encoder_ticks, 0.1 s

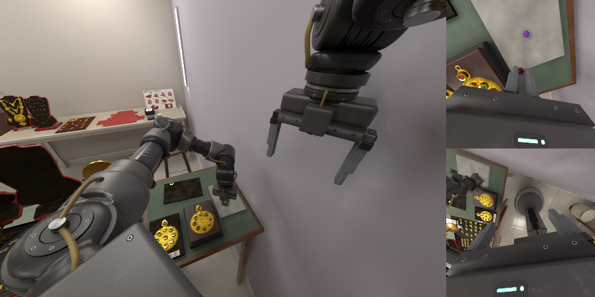R joints 158 -10 -117 90 -39 66 -154, 380 74 538, 0 0 -100, 0 -100 0, 110. L joints 87 45 -113 102 -66 -8 -10, 484 333 74, 1 0 -100, 40 -91 0, 12. Torso joints 880. Base. Camera 120 55 715, 65 52 -56, 62 -78 0
3849,1930,714,3067,1604,2804,292,110,3035,2555,765,3211,1301,1961,1938,12,880,0,0,2048

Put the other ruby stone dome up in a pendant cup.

3850,1930,713,3066,1604,2806,291,110,3060,2617,750,3333,1286,1934,1989,0,879,0,0,2048
